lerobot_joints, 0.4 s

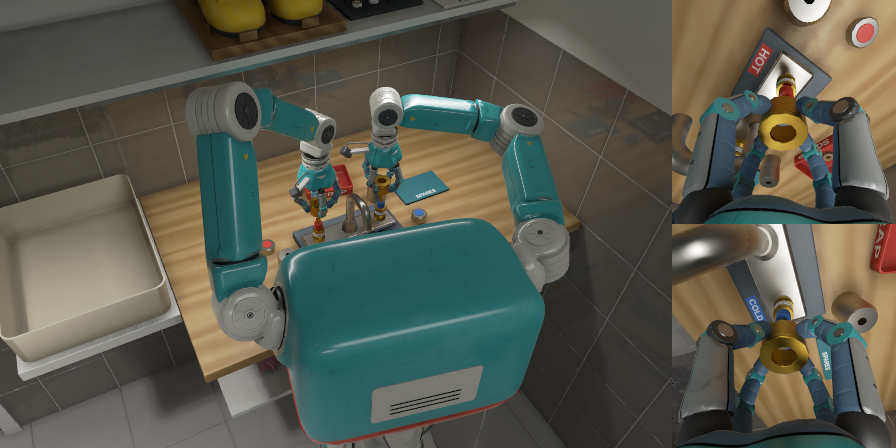R joints 94 41 -63 99 -82 100 -51, 437 -93 969, 0 -1 -100, 64 -77 1, 35, tips 0 -24 123, 24 0 123, 0 25 123, -25 0 123. L joints 148 31 -133 105 -26 50 143, 399 72 968, -1 -1 -100, -4 100 -1, 35, tips 0 24 123, 25 0 123, 0 -25 123, -24 0 123. Torso joints 352. Base. Camera -542 255 1857, 69 -17 -70, -24 -97 0
{"right_j1.pos": 94.0, "right_j2.pos": 40.9, "right_j3.pos": -63.4, "right_j4.pos": 99.2, "right_j5.pos": -81.7, "right_j6.pos": 100.1, "right_j7.pos": -50.7, "right_grip.pos": 28, "right_thumb_x.pos": 0.0, "right_thumb_y.pos": -24.0, "right_thumb_z.pos": 122.6, "right_index_x.pos": 24.0, "right_index_y.pos": 0.0, "right_index_z.pos": 123.1, "right_middle_x.pos": 0.0, "right_middle_y.pos": 24.7, "right_middle_z.pos": 122.6, "right_ring_x.pos": -24.6, "right_ring_y.pos": 0.0, "right_ring_z.pos": 123.0, "left_j1.pos": 148.3, "left_j2.pos": 31.4, "left_j3.pos": -132.8, "left_j4.pos": 104.9, "left_j5.pos": -25.6, "left_j6.pos": 49.9, "left_j7.pos": 143.1, "left_grip.pos": 28, "left_thumb_x.pos": 0.0, "left_thumb_y.pos": 23.8, "left_thumb_z.pos": 123.2, "left_index_x.pos": 24.8, "left_index_y.pos": 0.0, "left_index_z.pos": 122.8, "left_middle_x.pos": 0.0, "left_middle_y.pos": -24.7, "left_middle_z.pos": 122.9, "left_ring_x.pos": -23.7, "left_ring_y.pos": 0.0, "left_ring_z.pos": 122.7, "t1.pos": 351.7, "forward.pos": 0.0, "left.pos": 0.0, "turn_left.pos": 0.0}

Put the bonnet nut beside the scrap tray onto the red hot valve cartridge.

{"right_j1.pos": 92.1, "right_j2.pos": 40.9, "right_j3.pos": -64.4, "right_j4.pos": 100.5, "right_j5.pos": -83.5, "right_j6.pos": 98.5, "right_j7.pos": -50.2, "right_grip.pos": 16, "right_thumb_x.pos": 0.0, "right_thumb_y.pos": -8.1, "right_thumb_z.pos": 114.9, "right_index_x.pos": 0.1, "right_index_y.pos": 4.0, "right_index_z.pos": 111.1, "right_middle_x.pos": -2.0, "right_middle_y.pos": 2.6, "right_middle_z.pos": 112.6, "right_ring_x.pos": -1.6, "right_ring_y.pos": 4.0, "right_ring_z.pos": 111.0, "left_j1.pos": 146.5, "left_j2.pos": 30.1, "left_j3.pos": -133.5, "left_j4.pos": 105.4, "left_j5.pos": -26.5, "left_j6.pos": 47.1, "left_j7.pos": 143.2, "left_grip.pos": 16, "left_thumb_x.pos": 0.0, "left_thumb_y.pos": 7.5, "left_thumb_z.pos": 115.9, "left_index_x.pos": 1.1, "left_index_y.pos": 0.0, "left_index_z.pos": 111.9, "left_middle_x.pos": 0.0, "left_middle_y.pos": -0.9, "left_middle_z.pos": 111.1, "left_ring_x.pos": -1.9, "left_ring_y.pos": 0.0, "left_ring_z.pos": 111.8, "t1.pos": 351.7, "forward.pos": 0.0, "left.pos": 0.0, "turn_left.pos": 0.0}
